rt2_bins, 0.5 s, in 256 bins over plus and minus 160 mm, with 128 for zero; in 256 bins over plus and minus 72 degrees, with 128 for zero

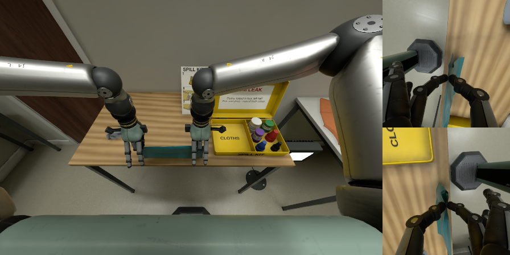R 415 -32 150, -9 1 -100, -100 -1 9, 0, tips 0 -10 144, 23 79 144, 0 8 147, -23 83 143. L 409 222 151, -10 -1 -99, 99 1 -10, 0, tips 0 14 145, 23 -89 140, 0 -4 147, -23 -78 145. Base. Head 0 52. Camera 131 1 649, 61 0 -79, 0 -100 0

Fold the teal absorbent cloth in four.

0 93 131 145 128 132 127 255 128 128 128 128 128 128 128 128 128 128 128 128 93 131 147 128 133 128 255 128 128 128 128 128 128 128 128 128 128 128 128 128 128 128 128 128
